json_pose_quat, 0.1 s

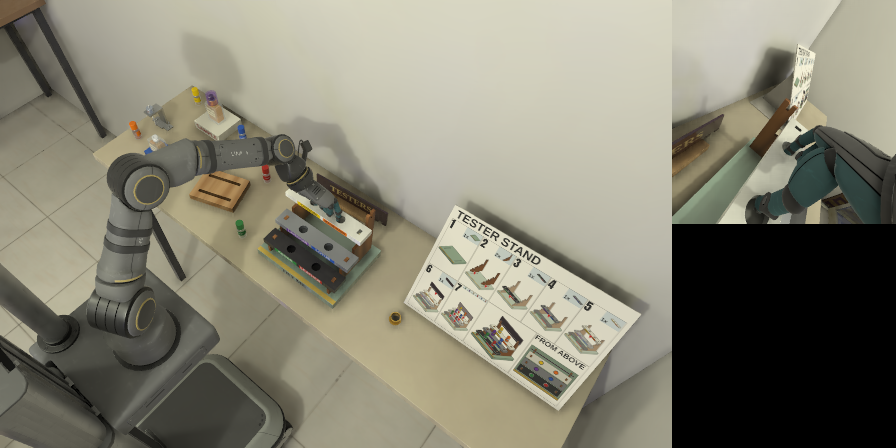R 548 -116 161, 16 1 -99, 1 -100 0, 37, tips 13 6 105, 13 73 106, 5 38 53. Base. Camera 0 -592 1171, 44 36 -83, 64 -77 0
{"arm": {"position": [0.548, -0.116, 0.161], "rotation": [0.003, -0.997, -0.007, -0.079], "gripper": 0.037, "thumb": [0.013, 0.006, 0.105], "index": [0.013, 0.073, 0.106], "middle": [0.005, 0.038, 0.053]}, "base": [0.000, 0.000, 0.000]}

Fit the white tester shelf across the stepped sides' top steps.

{"arm": {"position": [0.548, -0.117, 0.160], "gripper": 0.022, "thumb": [0.014, 0.027, 0.103], "index": [0.014, 0.053, 0.104]}}
